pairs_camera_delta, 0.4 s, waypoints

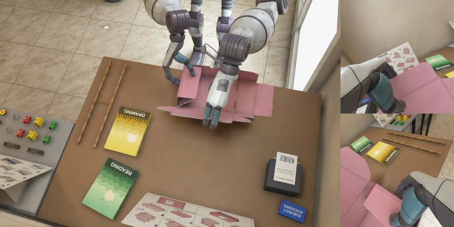R 63 -160 1426, 58 74 36, -79 38 48, 60, tips 20 17 153, 30 98 154, 6 98 155. L 142 1 1148, -10 59 80, 21 -77 60, 61, tips 22 -18 153, 30 -99 155, 6 -98 154. Base. Camera 2087, -8 -43 -90

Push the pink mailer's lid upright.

R: position x=-1 y=+0 z=+0 rotation rx=-0.2 ry=-0.3 rz=+0.3 grip=-2 thumb thumb_x=+1 thumb_y=+3 thumb_z=+0 index index_x=+0 index_y=-1 index_z=+1 middle middle_x=+0 middle_y=+0 middle_z=+0 | L: position x=+10 y=-60 z=-1 rotation rx=+2.0 ry=+0.9 rz=-0.4 grip=-1 thumb thumb_x=+0 thumb_y=+0 thumb_z=+0 index index_x=+0 index_y=+1 index_z=+0 middle middle_x=+0 middle_y=+0 middle_z=+0 | base forward=+0 left=+0 turn_left=+0.0
